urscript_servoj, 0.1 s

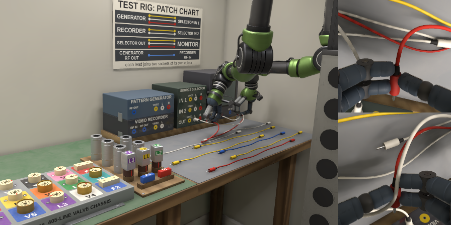R joints -5 -10 97 -15 -86 -74, 412 -163 74, 14 42 -90, 11 89 44, 4, tips 0 -10 126, 12 11 130, -12 11 130. L joints -39 4 80 -32 -109 -39, 413 44 71, 17 2 -99, -21 98 -2, 4, tips 0 12 126, 12 -8 129, -12 -10 130. Torso joints 757. Base. Camera -471 1099 413, 72 -66 -21, -67 -74 3
servoj([-0.0867, -0.1790, 1.6893, -0.2578, -1.5017, -1.2937]) # right
rq_move(247) # right
set_thumb([0.000, -0.010, 0.126]) # right
set_index([0.012, 0.011, 0.130]) # right
set_middle([-0.012, 0.011, 0.130]) # right
servoj([-0.6797, 0.0648, 1.3956, -0.5519, -1.8995, -0.6823]) # left
rq_move(247) # left
set_thumb([0.000, 0.012, 0.126]) # left
set_index([0.012, -0.008, 0.129]) # left
set_middle([-0.012, -0.010, 0.130]) # left
set_torso([0.757])
set_base([0.000, 0.000, 0.0000])

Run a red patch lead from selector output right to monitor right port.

servoj([0.0035, -0.0851, 1.5579, -0.2217, -1.3563, -1.5702]) # right
rq_move(255) # right
set_thumb([0.000, -0.002, 0.122]) # right
set_index([0.012, 0.003, 0.125]) # right
set_middle([-0.012, 0.001, 0.125]) # right
servoj([-0.7430, 0.2668, 1.0939, -0.5990, -1.7886, -0.7755]) # left
rq_move(255) # left
set_thumb([0.000, 0.003, 0.121]) # left
set_index([0.012, 0.000, 0.125]) # left
set_middle([-0.012, -0.001, 0.125]) # left
set_base([0.000, 0.000, -0.0005])
